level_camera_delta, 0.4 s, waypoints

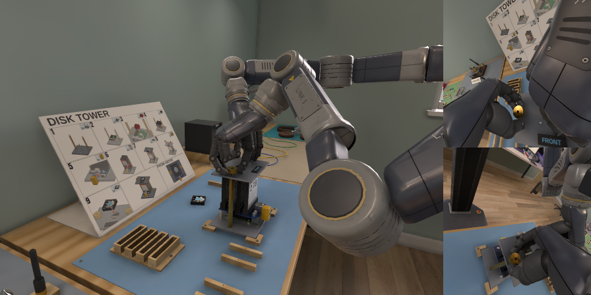R 77 201 642, 1 100 0, 28 0 -96, 17, tips 15 30 124, 24 62 125, 6 62 125, -10 40 60, -21 40 54. L 28 202 538, 1 100 0, 100 -1 4, 18, tips 15 -29 124, 24 -61 125, 7 -63 125, -10 -40 60, -21 -40 55. Base. Camera 362, 1 27 96, 100 -2 0

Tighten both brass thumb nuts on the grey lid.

R501501500500525500485t502518494i498491497m499491496r500501497l500501497 L501501501500525500484t501484495i498509497m499507497r500499497l500499497 B500500500
